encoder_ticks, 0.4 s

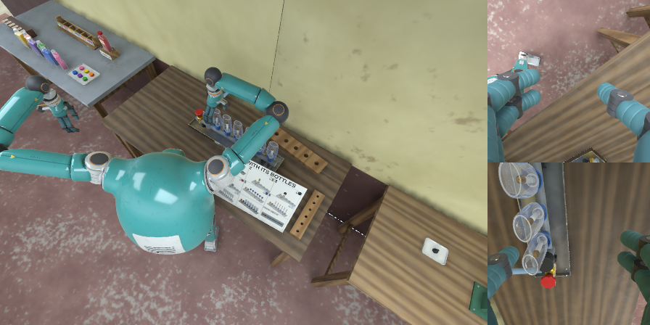R joints 108 72 -67 114 -67 98 102, 392 -186 307, 0 0 -100, -83 56 0, 99, tips 0 -59 145, 12 58 146, -12 58 147. L joints 86 122 -60 114 -64 97 32, 298 470 315, 0 0 -100, 97 24 0, 56, tips 0 37 145, 12 -36 147, -12 -36 147. Torso joints 470. Base. Camera -375 -317 1219, 48 -1 -88, 3 -100 3
3274,2869,1282,3348,1282,3161,3213,99,0,-59,145,12,58,146,-12,58,147,3022,3432,1364,3349,1321,3149,2409,56,0,37,145,12,-36,147,-12,-36,147,470,0,0,2048

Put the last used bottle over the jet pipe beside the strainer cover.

3275,2877,1287,3358,1292,3164,3218,100,0,-59,145,12,58,146,-12,59,146,3022,3432,1364,3349,1321,3149,2409,56,0,37,145,12,-36,146,-12,-36,146,470,0,0,2048
